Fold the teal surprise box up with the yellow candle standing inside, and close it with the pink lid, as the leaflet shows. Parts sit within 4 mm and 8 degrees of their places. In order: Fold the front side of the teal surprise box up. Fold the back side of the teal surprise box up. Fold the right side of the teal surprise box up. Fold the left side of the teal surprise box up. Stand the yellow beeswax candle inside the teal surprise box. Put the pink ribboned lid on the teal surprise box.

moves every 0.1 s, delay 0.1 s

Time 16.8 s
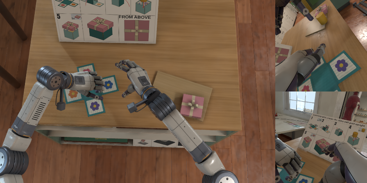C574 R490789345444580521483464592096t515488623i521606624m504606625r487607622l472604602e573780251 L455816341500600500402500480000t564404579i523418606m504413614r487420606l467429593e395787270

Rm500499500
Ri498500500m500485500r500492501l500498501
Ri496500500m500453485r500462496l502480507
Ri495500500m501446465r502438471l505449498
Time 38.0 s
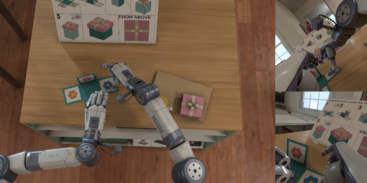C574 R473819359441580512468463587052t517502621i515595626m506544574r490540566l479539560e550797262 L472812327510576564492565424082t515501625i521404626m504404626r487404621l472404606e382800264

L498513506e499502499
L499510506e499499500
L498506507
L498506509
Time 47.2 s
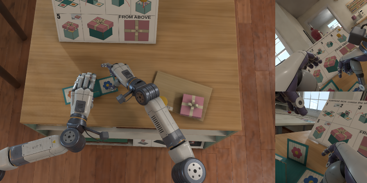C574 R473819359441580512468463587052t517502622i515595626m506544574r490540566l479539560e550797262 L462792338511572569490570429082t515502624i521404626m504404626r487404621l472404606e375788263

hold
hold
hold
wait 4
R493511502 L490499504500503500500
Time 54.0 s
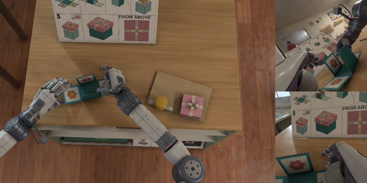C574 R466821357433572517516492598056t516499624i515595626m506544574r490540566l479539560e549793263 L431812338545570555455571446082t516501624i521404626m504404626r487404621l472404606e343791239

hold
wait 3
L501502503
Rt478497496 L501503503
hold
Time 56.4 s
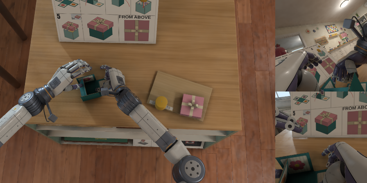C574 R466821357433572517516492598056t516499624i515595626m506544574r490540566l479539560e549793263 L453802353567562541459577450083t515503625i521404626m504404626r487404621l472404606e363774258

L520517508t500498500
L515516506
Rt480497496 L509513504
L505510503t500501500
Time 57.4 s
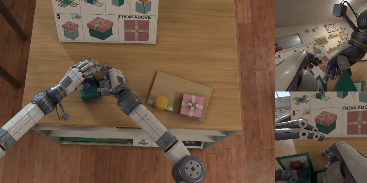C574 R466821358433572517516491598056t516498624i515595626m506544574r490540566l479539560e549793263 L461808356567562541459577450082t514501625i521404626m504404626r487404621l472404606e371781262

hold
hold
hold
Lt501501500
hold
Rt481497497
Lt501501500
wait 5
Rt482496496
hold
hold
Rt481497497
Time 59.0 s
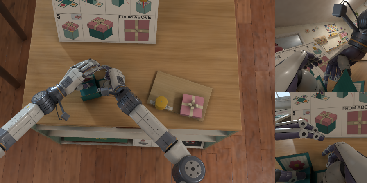C574 R466822358433573517516491598057t517498624i515595626m506544574r490540566l479539560e549793263 L461808356567562541459577450082t515502624i521404626m504404626r487404621l472404606e371781262

Rt481498497
Rt480499497 L500501502
Rt480500497 L496497501
L492491500
Rt480501497 L487487498
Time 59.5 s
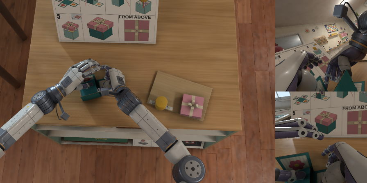C574 R466822357433572517516492598056t517498624i515595626m506544574r490540566l479539560e549793263 L461807355567562541459577450083t516502624i521404626m504404626r487404621l472404606e371781262

Rt479501497 L485488497
Rt479501497 L483489497t499500500
Rt479502497 L482492497
L482494495
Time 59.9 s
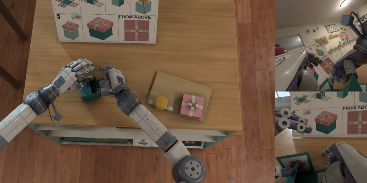C574 R466821357433572517516492598056t516499624i515595626m506544574r490540566l479539560e549793263 L455802354567562541460577450083t515502624i521404626m504404626r487404621l472404606e366777260

L483498492
Rt479503498 L486500492
L488501493
L490501494
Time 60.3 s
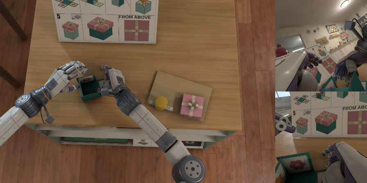C574 R466821357433572517516492598055t516499624i515595626m506544574r490540566l479539560e549793263 L449800350567562541460577450083t515502624i521404626m504404626r487404621l472404606e360774256

L490499495499499501500
L488489495500498502500
Rt478502497 L486478494500498502500
L483467494
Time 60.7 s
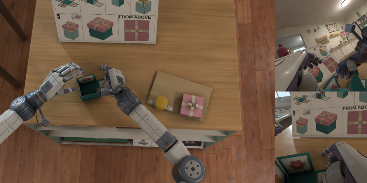C574 R466821357433572517516492598055t516500624i515595626m506544574r490540566l479539560e549793263 L445798348565563542459576450083t515502624i521404626m504404626r487404621l472404606e356773253

L483463496
L488473499
Rt479501496 L495488501
hold
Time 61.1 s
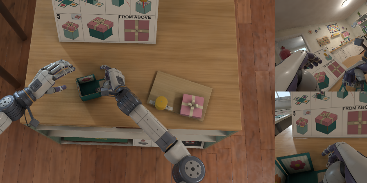C574 R466821357433572517516492598055t515500625i515595626m506544574r490540566l479539560e549793263 L439786346565563543459576450083t515502624i521404626m504404626r487404621l472404606e352763248

hold
hold
Lt505497501i500497499
Lt533478500i501485495m500491500r500496500
Lt554451487i503471487m500474497r499484497l497494497
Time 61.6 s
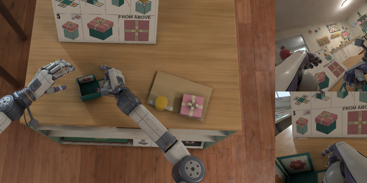C574 R466821357433572517516492598055t515499624i515595626m506544574r490540566l479539560e549793263 L439785346565563543459576450082t519500625i521402625m504404626r487404621l472404606e353762248

Lt549428467i505463478m500460490r497472492l493485491
Lt514422454i505469477m500456479r496465484l490479485
Lt485440462i503483485m500471481r497473483l492483485
Rt480501498 Lt482470480i501493493m500487488r498486489l495490490
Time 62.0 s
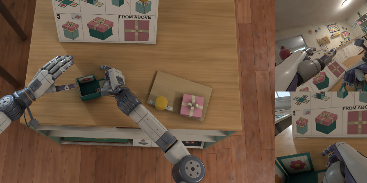C574 R466821357433572517516492598055t515499624i515595626m506544574r490540566l479539560e549793263 L439786346565563543459576450044t574416586i526361601m504354611r484368610l464385594e353762248

Lt488490494m500496495r499491492l498496495
Lt495498500i500499499l499497496
R499511502t481501497 L501505500500498501500t494496498r500496496l499498497
R492503504 L503511496499495502500t498498500m500499499
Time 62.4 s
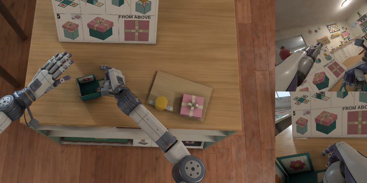C574 R466821357433572517516492598055t516500625i515595626m506544574r490540566l479539560e549793263 L439786346565563543459576450030t558397574i527357597m504347603r482356599l461380589e353762248

R488497504t481500497e490493505 L505516492499491502500t496498499
R491494503t485501498 L507518489498487503500t499500501
R497493502503499498500t492502499e499496501 L507518487498484504500t501501501e491562494
R503492501504497498500t499502500e504497499 L508517486498481505500
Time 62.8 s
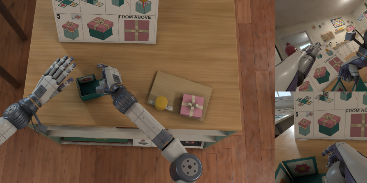C574 R463819358435574517516491598056t500498623i515595626m506544574r490540566l479539560e546791264 L441791343557566549463574443029t554395574i527357597m504346602r483355597l461380589e349772247

R506491501507494497500t506500501 L508517486499479505500
R507491501510490495500t513499502 L509517485499479504500
R506493500512487494500t513499502 L510518486498479504500
R506493500512485494500 L511519486498479504500
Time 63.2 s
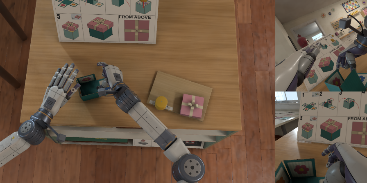C574 R464816359437575518506481598056t508499624i515595626m506544574r490540566l479539560e548790264 L443798338538570560475570433030t556396574i527357597m504346602r483355597l460380589e350792246

R505494499512484494500t504500500 L512519487498479505500
R505494499513484494500 L513519487498479505500
R505494498513485494500 L514519488498479506500e533513520
R507495498513485494500 L515519488498479506500e537511521
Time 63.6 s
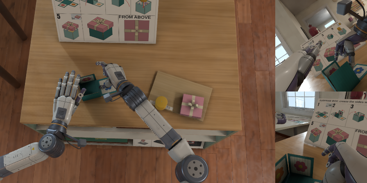C574 R466813358439577518484466593056t514499624i515595626m506544574r490540566l479539560e551789263 L446805333517573566491568427030t556396574i527357597m504346602r483355597l460380589e358801250

R506495497513485494500 L515520489498479506500
R505495497513484494500 L515520490497479505500
R505496496513484493500 L515521491497479505500
R506496496513484493500 L515521491497479506500
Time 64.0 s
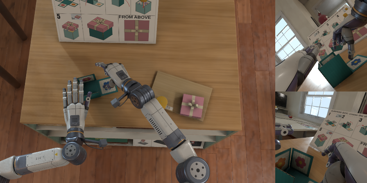C574 R469811357441579519464453581056t514498624i515595626m506544574r490540566l479539560e552792261 L450812329495576565508565425030t556396574i527357597m504346602r483355597l460380589e373807258

R506497495514485494500 L514522492498481506500
R506497494513485494500 L511522493499487504500e532507507
R506498494513485494500 L507522494499493503500
R507499494513484493500 L503514497
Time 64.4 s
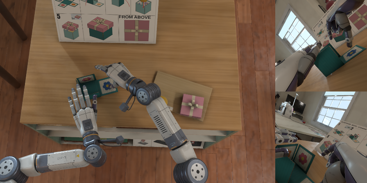C574 R471810355444580521445445563056t514498624i515595626m506544574r490540566l479539560e551798261 L454820326477576560520564426030t556396574i527357597m504346602r483355597l460380589e389811262

R507499493513484493500 L501507499
R508500493513484494500 L500501500500500500500
R508502493512486494500
R510505496509489496500 L500500500
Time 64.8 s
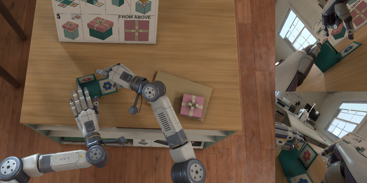C574 R474810353446581524430441540056t514498624i515595626m506544574r490540566l479539560e550800261 L455823325475576560521564426030t556396574i527357597m504346602r483355597l460380589e390812262

R510506498506493497500
R508505499
hold
hold
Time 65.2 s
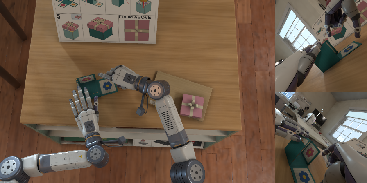C574 R477812352447581525425441530056t514498624i515595626m506544574r490540566l479539560e549801261 L455823325475577559521564426030t556396574i527357597m504346602r483355597l460380589e390812262

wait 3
L500499499
hold
L499499499
hold
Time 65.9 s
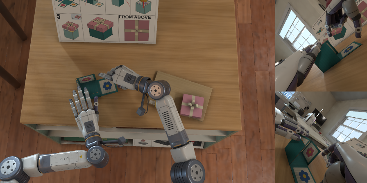C574 R477812352447581525425441530056t514498624i515595626m506544574r490540566l479539560e550801260 L455823325475576560521564426030t556396574i527357597m504346602r483355597l460380589e390812262

hold
L500500500
hold
R501497501 L501504500
R503495501500501500500 L502509500
Re504495500 L502512500500500499500
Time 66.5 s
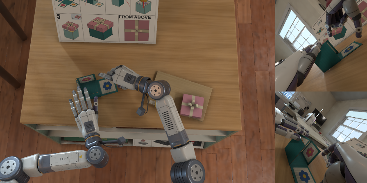C574 R477811352447581525425441530056t514498624i515595626m506544574r490540566l479539560e550801260 L455823325475576560521564426030t556396574i527357597m504346602r483355597l460380589e390812262

R502500501 L501511500
R499507500 L500510500
R497514500 L499510500
R496516499 L499509501
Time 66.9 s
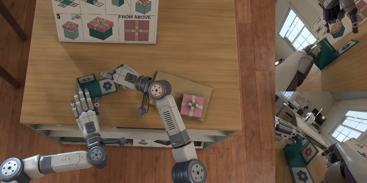C574 R478811352447581526425441531056t514498624i515595626m506544574r490540566l479539560e550800260 L455826325476576560521564426031t556396574i527355594m504346602r483355597l460380589e390814261

R497514500
R497509500 L499507501i500504505m500502502
R496504500
R494504500t501499500 Li500505506m500503503
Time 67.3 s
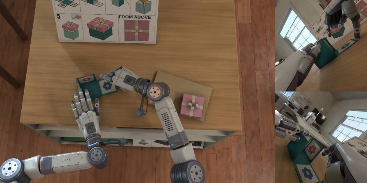C574 R477815352447581526425441530056t514499624i515595626m506544574r490540566l479539560e550803260 L455827325476576561521565427032t556396574i527353592m504345600r483355597l460380589e390815260

R493503500499500500500 Li500505507
R494502500t502499500 Li500507509m501502503
R495501500 Li500507508m501503504
R496498500t503499500 Li500510511m500503503
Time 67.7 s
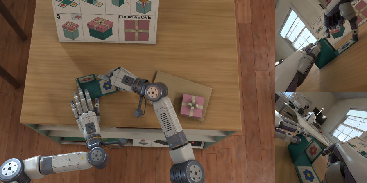C574 R475815351447581525425442531056t513499624i515595626m506544574r490540566l479539560e549803260 L455827325476575561521566428032t556396574i527352591m504346601r483355597l460380589e390815260

R496496500 Lm500503503
R497492500 Li501507508m500502503
R497490500t505502501 Li501507508m500503504
R496487499t505503501 Li501507509m500502503l500497497
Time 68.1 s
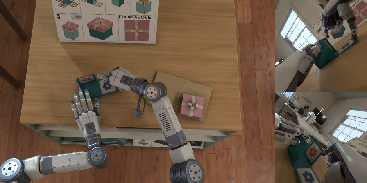C574 R474814351447581525425442531059t513496624i515595626m506544574r490540566l479539560e549802260 L455827325476575561521566428030t556396574i527355594m504347602r483355597l460380589e390815260

R495486499t506504501 Li501508509
R494485499t506505501 Li500509510
R492486499 Ll499498497
R490487499t506505501 Li500509510
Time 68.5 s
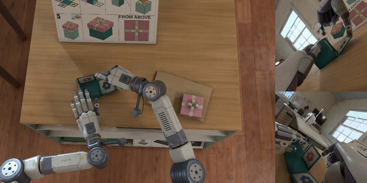C574 R473808351447581526425442531059t513496624i515595626m506544574r490540566l479539560e549800261 L455827325476575562521566428031t556396574i527355595m504346601r483355597l460378586e390815260

R491488499t506505501e501491502 L499508501497500501500
R498491501 Li501510510m501503503
R507495503t506505501 Li501510511
R517509505499498502500 Lm501502501l500498497
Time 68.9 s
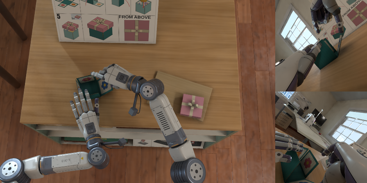C574 R471803350447581526425442530056t516499625i515595626m506544574r490540566l479539560e549796262 L455827325476575562521566428030t556396574i527356596m504347602r483355597l460378587e390815260

R522520505499496503500t501501500 Lm500501501
R518530504499495504500t497498500
R511529502499495503500t496497500 Li500511511m500501501
R505520501 Li500512512m500500501
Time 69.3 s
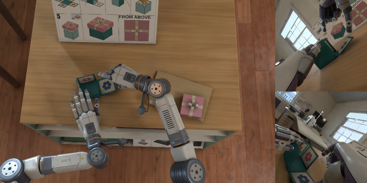C574 R477808351444580523426439528054t519501625i515595626m506544574r490540566l479539560e549799261 L455827325476575562521566428030t556396574i527355595m505348603r483355597l460378587e390815260

Li500511511
Lm500501500
Li500510510m500504503
Lm500505505
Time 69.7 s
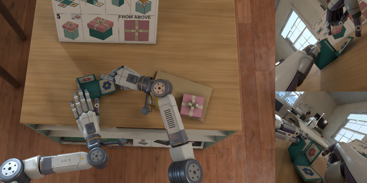C574 R479813351442579521426438526056t516498625i515595626m506544574r490540566l479539560e547802261 L455826325476575562521566428030t556396574i527357597m505345601r483355597l460378587e390815261

Lm500506506
R500502502 Lm500501500
R500503503 Lm500501499
R500503504 Li501507507m500501499
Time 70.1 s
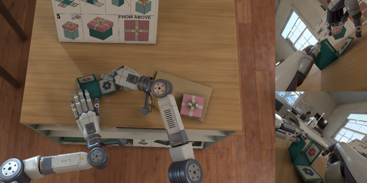C574 R479813351442579521426439526056t516498625i515595626m506544574r490540566l479539560e547802261 L455826324476574562521567429028t556396574i526359599m504347603r483355597l460378587e390815261

Lm500501499
Li501506507m500501499
Li501506506m501505503
Lm501504502
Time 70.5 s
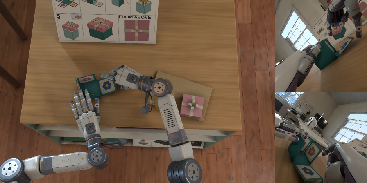C574 R478813352442579521426439526056t516498625i515595626m506544574r490540566l479539560e547801261 L455826324476574562521567429029t556396574i527357598m504346602r483355597l460378587e390815261

R498503500 Li501507507m501501498
R492505495 Li501508509m500496494
R487505492499501501500 Lm500496496
R485499494498501503500 Lm499499500
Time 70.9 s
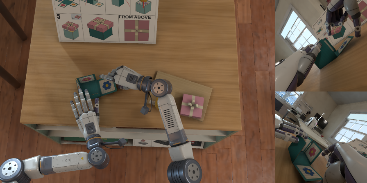C574 R478814351442579521426439526056t516498625i515595626m506544574r490540566l479539560e547802261 L455827325476575562521566428030t556396574i527355595m505348601r483355597l460378587e390815260

R485490499496500505500 Lm500500502
R483481506495498508500 Lm500501502
R480476511493498510500 Li500510511
R477476513493498511500t499500499 Li500511511
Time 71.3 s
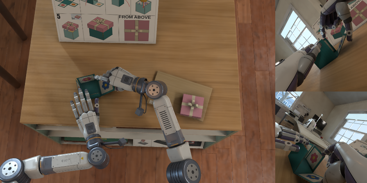C574 R472811350438576517429436529056t516498625i515595626m506544574r490540566l479539560e545803262 L455827325476575562521566428031t556396574i527354594m505346601r483355597l460378587e390815260

R473480511494498510500 Li500511512
R469486510496498508500 Li500512512
R467493509497498506500
R466501506
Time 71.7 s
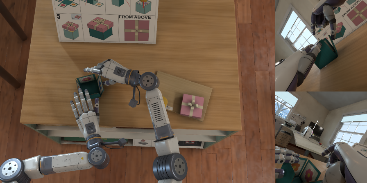C574 R462802353428568510437429532057t515498624i515595626m506544574r490540566l479539560e532796266 L455827325476575562521566428030t556396574i527355595m505347602r483355597l460378587e390815260

R467508502499500501500 Li501511511
R470514499 Li501511511
R475518497
R482519497t500501501e495508498
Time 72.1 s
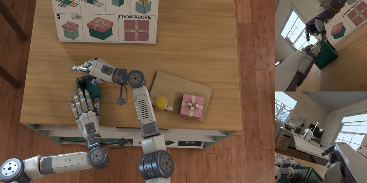C574 R449804354426567508439428533057t515498624i515595626m506544574r490540566l479539560e520794267 L455827325476575562521566428029t556396574i527357597m505347602r483355597l460378587e390815261

R487517498
R493512500
R496508500
hold
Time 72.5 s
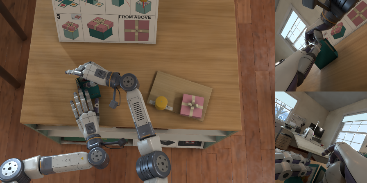C574 R444809353426567508439428533056t515499625i515595626m506544574r490540566l479539560e518796267 L455827325476575562521566428029t556396574i527357597m505347602r483355597l460378586e390815260

R500503501
Rt501499499
hold
hold
Rt501498500
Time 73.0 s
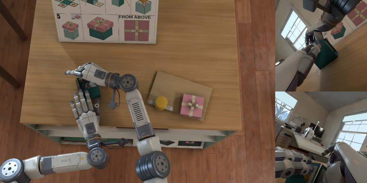C574 R443810352426567508439428533055t515500624i515595626m506544574r490540566l479539560e518797267 L455827325476575562521566428029t556396574i527357597m505347602r483355597l460378586e390815260

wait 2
Rt501497500
hold
Li500511512
hold
Li500511512
Rt501496499
L499509502i500513513
hold
Ll500499498
Li501511511
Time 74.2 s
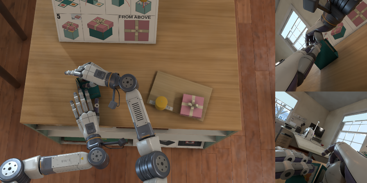C574 R443810352426567508439428533056t515499624i515595626m506544574r490540566l479539560e518797267 L455826325476575562521567428030t556396574i526357597m505347602r483355597l461378587e390815260

Ll499498497
Ll499498497
hold
R501500502
R504495503t501496500 Li501510510
R509488504
R515483505t500501500 Li501511511
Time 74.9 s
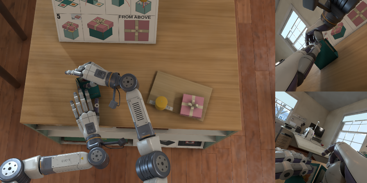C574 R444809353426567508439428533059t516496624i515595626m506544574r490540566l479539560e518796267 L455826325476575562521566428030t556396574i527356596m505347602r483355597l460379588e390815260

R519483506
R520487507t499503500
R520491506
R519495503
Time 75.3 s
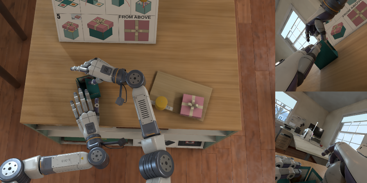C574 R451802354426567508439428533057t515498624i515595626m506544574r490540566l479539560e521793267 L455826325476575562521566428030t556396574i527356596m505347602r483355597l460379588e390815260

R519498500
R517501499
R515501499
R513500498 Li500512511
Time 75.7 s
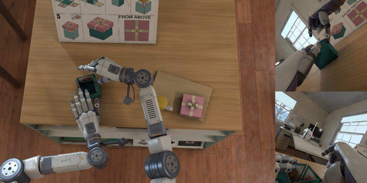C574 R458801354426567508439428533056t515498624i515595626m506544574r490540566l479539560e526793267 L455826325476575562521566428030t556396574i527356596m505347602r483355597l460379588e390815260

R513495499500500499500
R515486500501501498500 Li500511511
R514477501501501497500
R509472501
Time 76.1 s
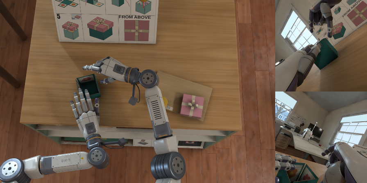C574 R463798354427568509438429533056t515498624i515595626m506544574r490540566l479539560e531794267 L455827325476575562521566428029t556396574i527357597m505347602r483355597l460379588e390815260

R503475501
R499486501
hold
R500501502
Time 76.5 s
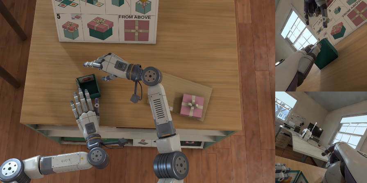C574 R465789353428569510437430533056t515498624i515595626m506544574r490540566l479539560e534790267 L455827325476575562521566428030t556396574i527357597m505347602r483355597l460379588e390815260

hold
hold
R510502497500500498500t500504500i500497500e514502497 L499508503
R521504493499501495500t500506500i500490500e528503494 L498508504
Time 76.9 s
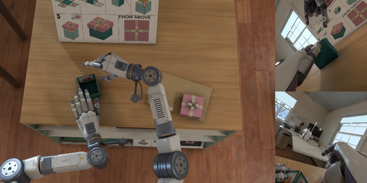C574 R465789354428569510437430533056t515498624i515595626m506544574r490540566l479539560e533790267 L455827325476575562521566428030t556396574i527357596m505347602r483355597l460379588e390815260

R535506488497502490500t500506500i500496500 L498508505i501511512
R542506485496503485500t500506500i500496500
R546505483496503482500i500498500
R547505483496504481500t501511500i501488500m500500498r500500498l500500498 L499508502i501511511
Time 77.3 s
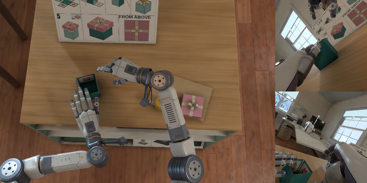C574 R478791349439579510429440536045t515506624i515588626m506544574r490540566l479539560e546790264 L455826326476575562521566428030t556396574i527355595m505347602r483355597l460379588e390814261

R547507483495504480500t500503500i500498500m500500499r500499500l501500500e538483485 L499504502i500511512
R546507484495504480500t500499500m500500501e534480485 L499498501i500510511
R547506483495503480500m500500501r500500501l500500501 L499493501
R546506483496503481500t500497500 L499489500i500511510
